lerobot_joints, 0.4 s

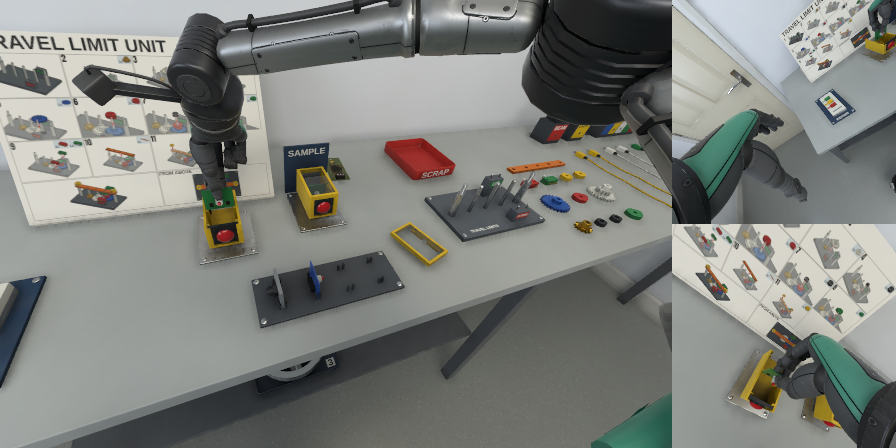R joints 133 18 -118 87 91 -61 70, 612 -11 101, -13 3 -99, 99 -1 -13, 0, tips 15 40 124, 24 52 125, 7 53 125, -10 42 56, -22 42 51. L joints -57 69 131 119 108 -106 13, 287 443 316, 0 0 -100, -100 0 0, 96, tips 15 12 123, 21 -106 124, 4 -106 125, -13 -107 122, -28 -104 102. Torso joints 146. Base. Head -21 28. Camera 197 -33 389, 67 -32 -67, -35 -93 9
{"right_j1.pos": 133.4, "right_j2.pos": 18.3, "right_j3.pos": -118.0, "right_j4.pos": 86.8, "right_j5.pos": 90.8, "right_j6.pos": -60.9, "right_j7.pos": 69.8, "right_grip.pos": 0, "right_thumb_x.pos": 15.1, "right_thumb_y.pos": 39.9, "right_thumb_z.pos": 124.2, "right_index_x.pos": 23.6, "right_index_y.pos": 52.4, "right_index_z.pos": 125.3, "right_middle_x.pos": 6.6, "right_middle_y.pos": 52.6, "right_middle_z.pos": 124.9, "right_ring_x.pos": -10.0, "right_ring_y.pos": 42.4, "right_ring_z.pos": 56.0, "right_little_x.pos": -21.9, "right_little_y.pos": 41.8, "right_little_z.pos": 50.8, "left_j1.pos": -57.0, "left_j2.pos": 68.6, "left_j3.pos": 130.9, "left_j4.pos": 119.4, "left_j5.pos": 107.9, "left_j6.pos": -106.5, "left_j7.pos": 13.0, "left_grip.pos": 100, "left_thumb_x.pos": 15.0, "left_thumb_y.pos": 12.0, "left_thumb_z.pos": 123.1, "left_index_x.pos": 21.1, "left_index_y.pos": -105.7, "left_index_z.pos": 124.2, "left_middle_x.pos": 4.0, "left_middle_y.pos": -106.2, "left_middle_z.pos": 125.3, "left_ring_x.pos": -12.6, "left_ring_y.pos": -106.9, "left_ring_z.pos": 121.5, "left_little_x.pos": -28.2, "left_little_y.pos": -104.4, "left_little_z.pos": 102.2, "t1.pos": 146.2, "forward.pos": 0.0, "left.pos": 0.0, "turn_left.pos": 0.0, "pan.pos": -21.2, "tilt.pos": 28.4}

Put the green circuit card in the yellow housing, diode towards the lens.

{"right_j1.pos": 131.4, "right_j2.pos": 17.7, "right_j3.pos": -120.1, "right_j4.pos": 87.5, "right_j5.pos": 88.6, "right_j6.pos": -58.1, "right_j7.pos": 72.2, "right_grip.pos": 0, "right_thumb_x.pos": 16.1, "right_thumb_y.pos": 50.4, "right_thumb_z.pos": 120.9, "right_index_x.pos": 22.3, "right_index_y.pos": 47.6, "right_index_z.pos": 123.5, "right_middle_x.pos": 6.1, "right_middle_y.pos": 47.9, "right_middle_z.pos": 122.5, "right_ring_x.pos": -10.5, "right_ring_y.pos": 41.9, "right_ring_z.pos": 56.1, "right_little_x.pos": -21.5, "right_little_y.pos": 41.8, "right_little_z.pos": 50.7, "left_j1.pos": -57.0, "left_j2.pos": 68.5, "left_j3.pos": 130.8, "left_j4.pos": 119.5, "left_j5.pos": 107.9, "left_j6.pos": -106.4, "left_j7.pos": 12.9, "left_grip.pos": 100, "left_thumb_x.pos": 15.0, "left_thumb_y.pos": 12.0, "left_thumb_z.pos": 123.1, "left_index_x.pos": 21.1, "left_index_y.pos": -105.7, "left_index_z.pos": 124.2, "left_middle_x.pos": 4.0, "left_middle_y.pos": -106.2, "left_middle_z.pos": 125.3, "left_ring_x.pos": -12.6, "left_ring_y.pos": -106.9, "left_ring_z.pos": 121.5, "left_little_x.pos": -28.2, "left_little_y.pos": -104.4, "left_little_z.pos": 102.2, "t1.pos": 146.6, "forward.pos": 0.0, "left.pos": 0.1, "turn_left.pos": 0.0, "pan.pos": -21.1, "tilt.pos": 28.4}
